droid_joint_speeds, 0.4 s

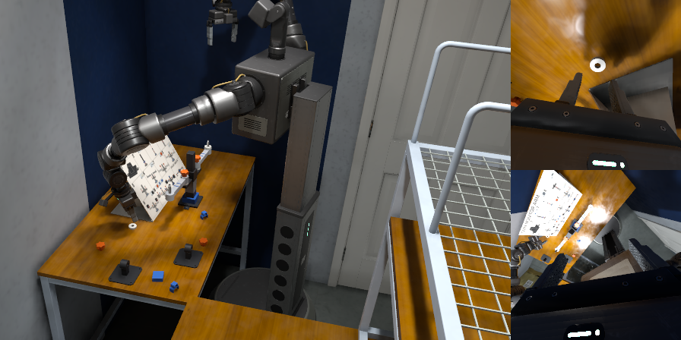R joints 159 15 -105 112 -62 63 -141, 329 -80 1481, 0 0 -100, -40 -92 0, 110. L joints 71 50 -117 80 -47 10 -1, 437 411 861, -13 -23 -97, 86 -52 0, 48. Torso joints 914. Base. Camera -619 1626 2013, 35 -79 -50, -89 -44 7

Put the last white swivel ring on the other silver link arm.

[0.00, 0.00, 0.00, 0.00, 0.00, 0.00, 0.00, 0.00, -0.13, -0.09, 0.00, -0.19, 0.09, 0.04, -0.06, 0.57, 0.000, 0.000, 0.000, 0.000]
